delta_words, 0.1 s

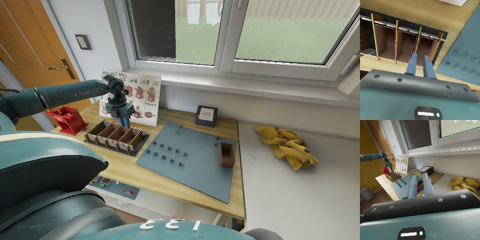R 410 263 133, -49 0 87, 87 0 49, 16. L -262 415 473, -4 100 1, 95 4 -30, 17. Base. Head 31 39. Camera 1325, 0 63 78, 100 0 0

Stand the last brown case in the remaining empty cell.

R right 0 L right 55 down 1 near 13 tipnear 1 ccw 1 B500500500 E499500
